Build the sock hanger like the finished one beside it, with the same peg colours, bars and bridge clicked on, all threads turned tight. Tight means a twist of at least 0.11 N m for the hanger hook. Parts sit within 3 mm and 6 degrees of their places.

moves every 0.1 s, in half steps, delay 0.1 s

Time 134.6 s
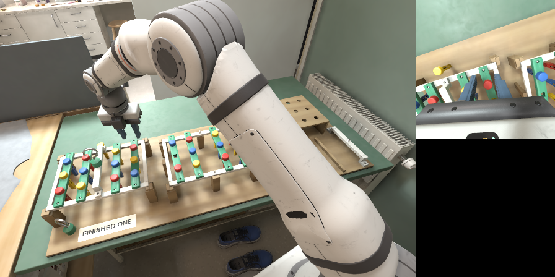C545 R423625382500599514600500502036e488536319

R382500509508514501500
R406500508506510502500
R440500505504506502500
R470498504502504502500
R490496503
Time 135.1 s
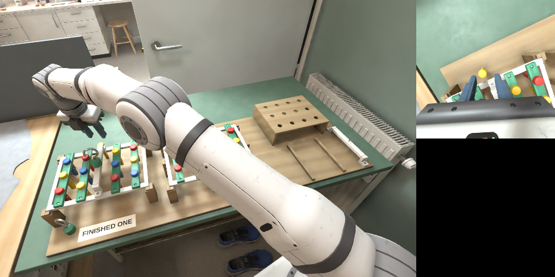C545 R399625383501598519600500492036e475558321

R498498500
hold
hold
hold
hold
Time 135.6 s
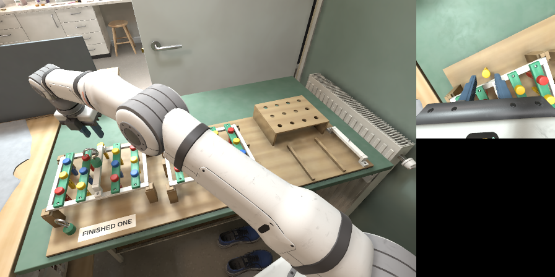C545 R399625384501598519600501491036e475558321

R500504500500498500500
R500510500500496500500
R500526498500492500500
R502540498500490500500
R502550498500492500500
R500548500
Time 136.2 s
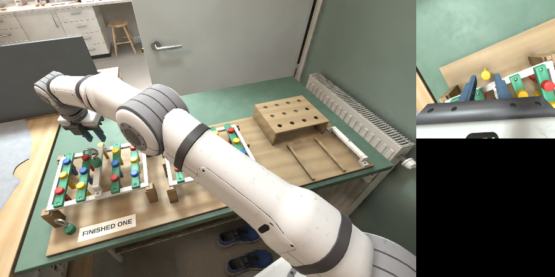C545 R399632383500598519600501498036e475559321

R500536500500498500500
R500520500500500500480
hold
hold
hold
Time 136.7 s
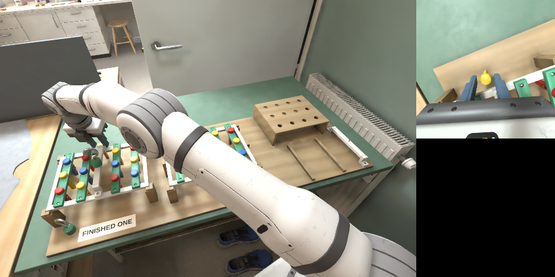C545 R399637384500598519600501498026e474561321

hold
hold
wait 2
R502486500
R502466500
R500430500
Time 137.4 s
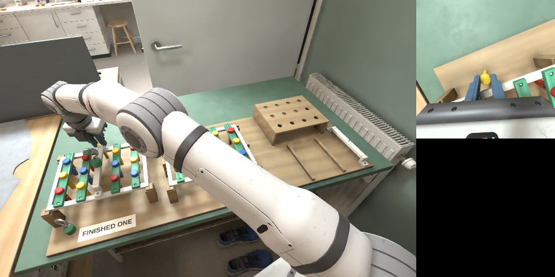C545 R399634384500598519600501498021e475559321

R500402498
R504382498
R514382495500506500500
R541400491500522500500
R573426482500538500500
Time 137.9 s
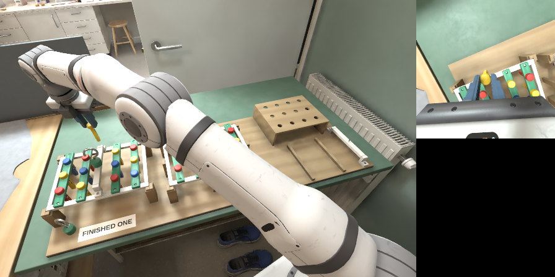C545 R402609383500598519600501492021e479549319

R610458473500556500500
R634482465500568500500
R649498462500578500500
R657504457498582500500
R659514457498584500500
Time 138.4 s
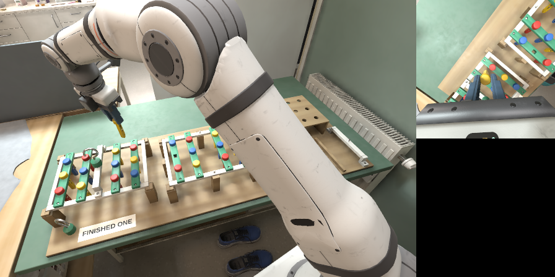C545 R435603374510598516578502438021e499519310

R657528457500582498500
R639540463500574498500
R616544469500562498500
R577536480500542500500
R541522489500524500500
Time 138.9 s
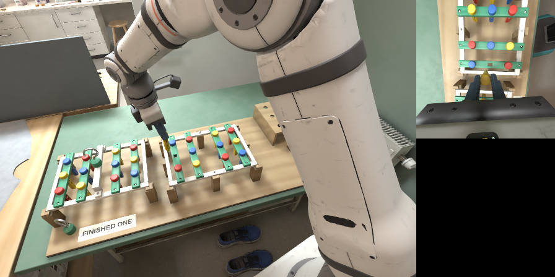C545 R466612366517598508531502405021e514508305

R516510495
hold
hold
hold
R498500500500494500500
R500500502500484500500
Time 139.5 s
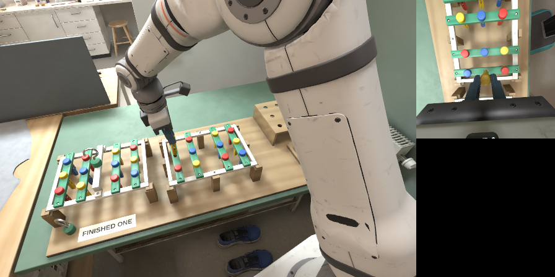C545 R468613365517598507529502404021e515508305

R500500502500468500500
R502498502500454500500
R500498500500444500500
R500500500500442500500
R500500500500442500500
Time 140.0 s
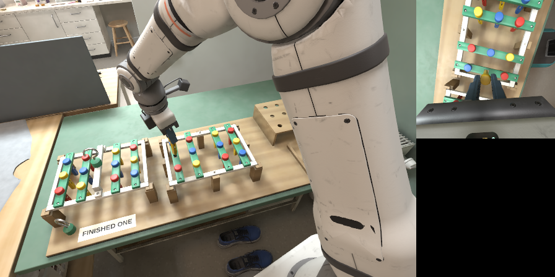C545 R468613366513598513563502422021e517506303

R500500502500442500500
R500498500500442498500
R500500500498442498500
R498500500498442500500
R500500500500446500500
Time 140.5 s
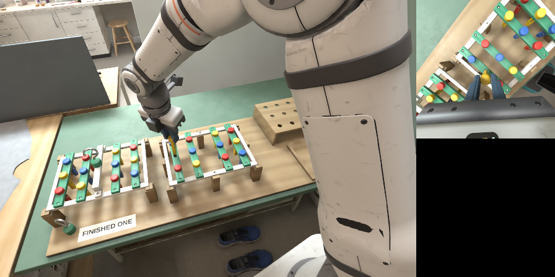C545 R468614366506598518593501463021e520504301

R500498500500458500500
R500498500500474500500
R500500500500488500500
hold
hold
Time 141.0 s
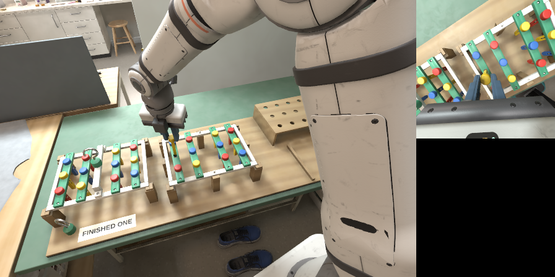C545 R468613366502598519599501484021e521503300

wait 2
R500504500
R500508500
R500510500
R500510500
R500512498
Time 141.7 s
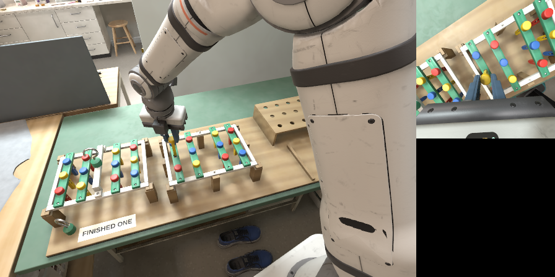C545 R468615366502598519599501484021e520504301

R500512498
R500512500
R500512500
R500512500
R500508500500502500500
